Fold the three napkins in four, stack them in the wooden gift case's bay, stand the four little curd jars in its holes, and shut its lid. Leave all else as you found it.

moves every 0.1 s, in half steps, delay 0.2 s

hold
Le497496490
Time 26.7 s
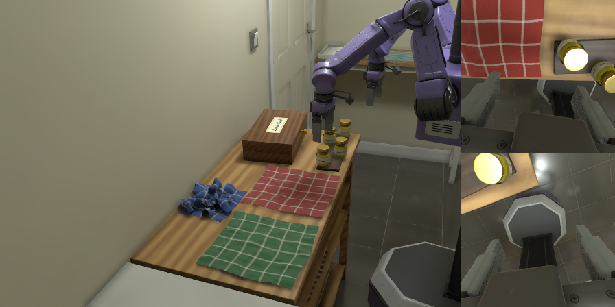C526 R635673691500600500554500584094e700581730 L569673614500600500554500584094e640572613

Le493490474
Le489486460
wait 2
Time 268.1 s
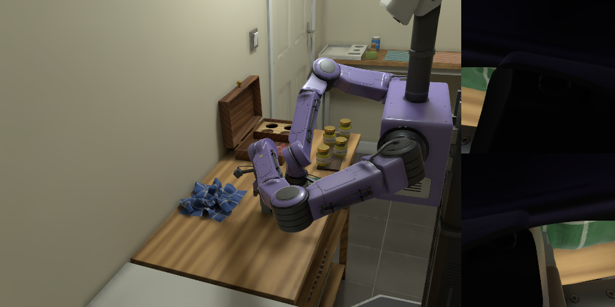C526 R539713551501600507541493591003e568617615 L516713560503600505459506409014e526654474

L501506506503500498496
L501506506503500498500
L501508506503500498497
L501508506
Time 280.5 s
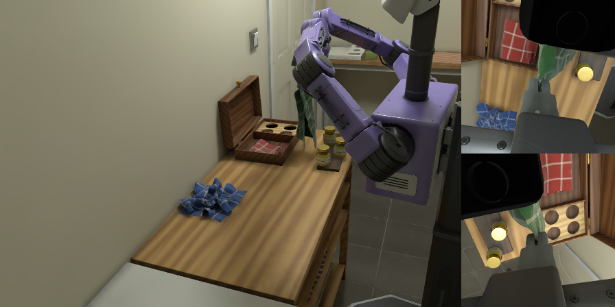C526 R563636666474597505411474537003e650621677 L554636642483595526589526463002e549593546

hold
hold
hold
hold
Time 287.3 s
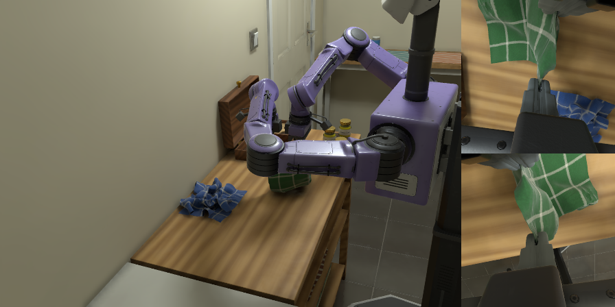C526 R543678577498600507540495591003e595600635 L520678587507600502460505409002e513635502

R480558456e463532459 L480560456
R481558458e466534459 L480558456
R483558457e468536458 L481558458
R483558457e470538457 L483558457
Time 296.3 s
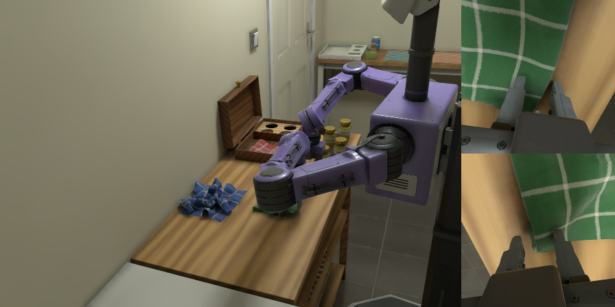C526 R556707600500600500408500540040e607637665 L537709559498600501592503460033e517643478

hold
hold
hold
R501500502500500500487
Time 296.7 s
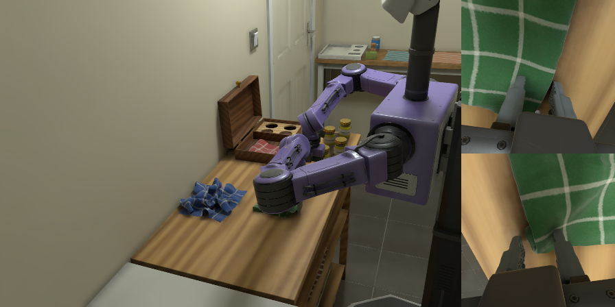C526 R556708600500600500409500540040e607637665 L537711559497600501591503460033e517643478

R501500502500500500474
R500502500
hold
R500502500500500500493
R500502500500500500493
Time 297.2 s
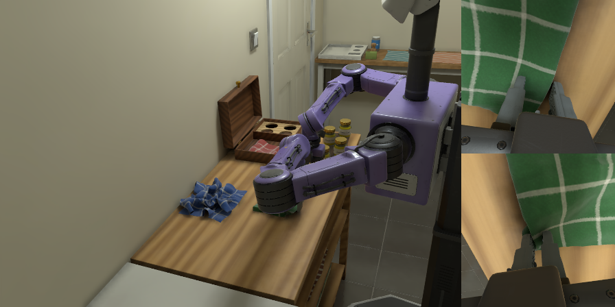C526 R556708600500600500409500540014e607637665 L537711559497600501592503460033e517643478

R500500500500500500495
hold
hold
hold
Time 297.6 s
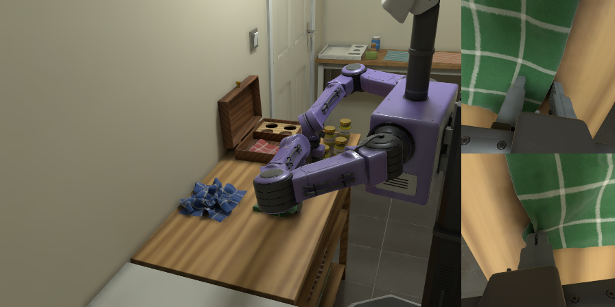C526 R556709600500600500409500540002e607638665 L537711559497600501592503460033e517643478

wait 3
L500502500
L500504500
L500508500
L500508500
L500508500
L500506500
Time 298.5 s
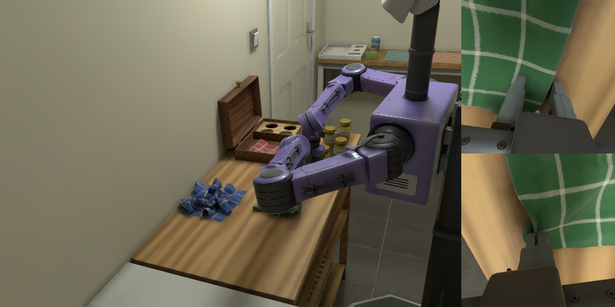C526 R556709600500600500409500540002e607637665 L537711559497600501592503460033e517644478

L500506500
L500506500500500500496
L500508500
L500508500500500500497
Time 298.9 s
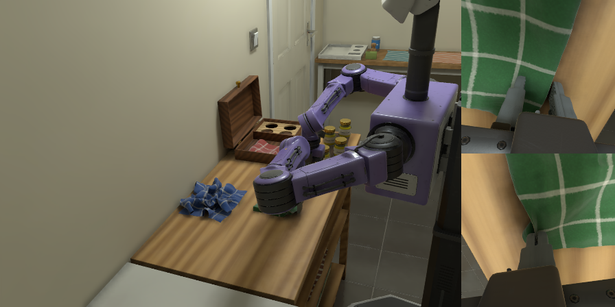C526 R556709600500600500409500540002e607637665 L537712559497600501592503460031e517644478

L500508500
L499508498500500500496
L500506500
L502504499500500500496
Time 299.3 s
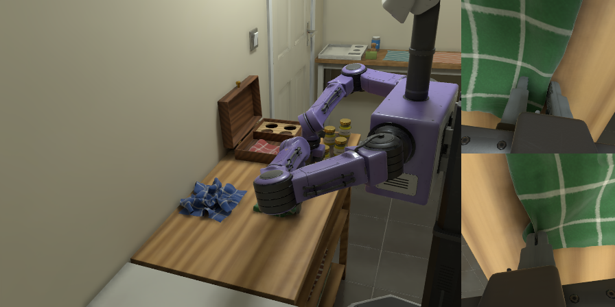C526 R556709600500600500409500540002e607637665 L536713559497600501592503460023e517644478

R500500500
L502504499499500498496
hold
L499506498500500500496
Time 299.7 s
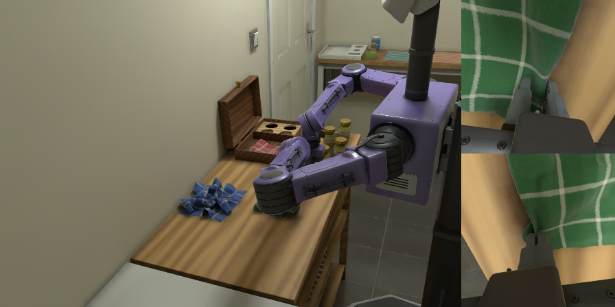C526 R556709600500600500409500540002e607637665 L536713559497600502592504460017e517644478

hold
L499504498500500500496
L500504500500500500500
L500506500500500500496
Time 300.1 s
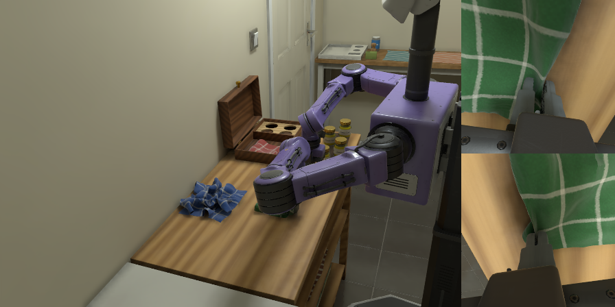C526 R556709600500600500409500540002e607637665 L536713559496600502592504460011e517644478

L500506500501500502500
L500506500501500502497
L500504500502500503500
hold
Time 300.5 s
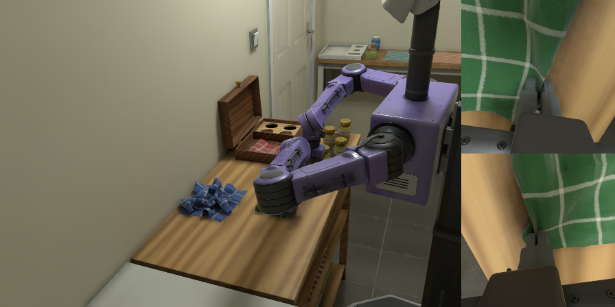C526 R556709600500600500409500540002e607637665 L536713559496600502591505460006e517644478

hold
L498506501501500502500
hold
hold
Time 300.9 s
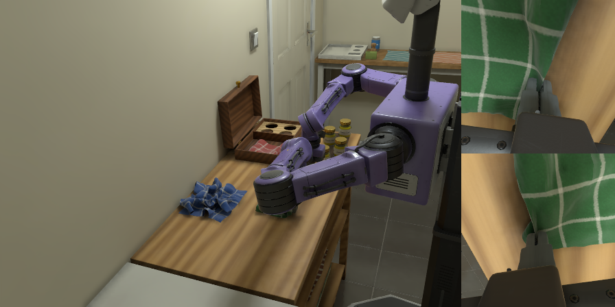C526 R556709600500600500409500540002e607637665 L536713559494600503591506460006e517644477

hold
R498496501 L498500501
R497492502 L498492501499500498500
R493484504 L496482500498500497500
